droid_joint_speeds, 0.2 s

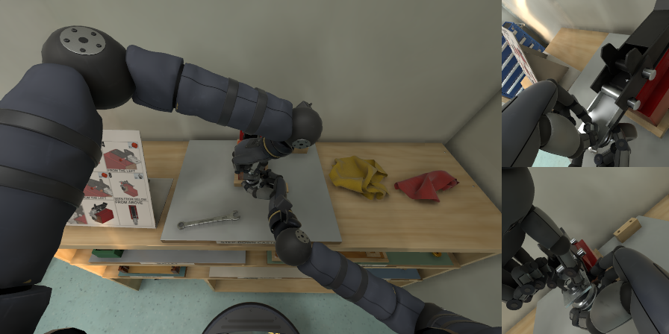R joints 11 26 -56 126 -39 -59 142, 475 -4 145, 61 75 -25, 77 -63 -1, 24, tips 14 19 124, 14 71 125, 6 45 63, -10 43 56, -22 42 51. L joints 107 -1 -112 94 89 -101 154, 477 -2 177, 1 0 -100, -44 -90 0, 3, tips 15 -34 124, 16 -59 125, 6 -44 73, -10 -40 65, -21 -39 59. Torso joints 739. Base. Head 0 50. Camera 128 0 606, 64 0 -77, 0 -100 0

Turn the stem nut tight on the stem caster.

[0.00, -0.01, 0.00, 0.00, 0.00, 0.00, 0.00, 0.91, 0.000, 0.000, 0.000, 0.000, 0.000, 0.000, 0.000, 0.000, 0.000, 0.000, 0.000, 0.000, 0.000, 0.000, 0.000, 0.05, 0.10, -0.01, 0.22, -0.21, 0.15, -0.32, 1.00, 0.000, -0.016, -0.006, 0.002, 0.023, -0.006, 0.000, -0.001, -0.008, 0.000, 0.000, -0.005, 0.000, 0.000, -0.005, 0.000, 0.000, 0.000, 0.00, 0.00, 0.00]
